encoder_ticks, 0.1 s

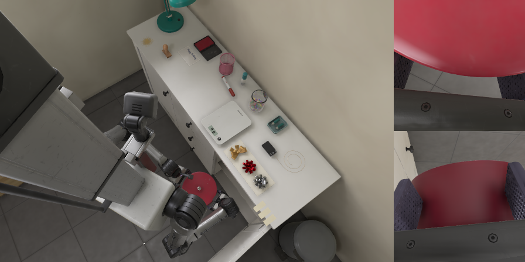R joints -28 -5 29 120 38 -103 71, 180 -289 519, 5 50 -86, -100 8 -1, 94. L joints 36 18 -104 109 -153 53 10, 195 -78 514, -4 -50 -87, -100 6 1, 94. Torso joints 170. Base. Camera 3 -313 2028, 31 20 -93, 49 -87 -3
1724,1994,2382,3411,2484,875,2853,94,2462,2258,862,3290,304,2654,2163,94,170,0,0,2048

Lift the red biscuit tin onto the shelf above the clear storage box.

1724,1986,2371,3405,2489,878,2847,94,2459,2245,865,3279,306,2634,2158,94,171,0,0,2048
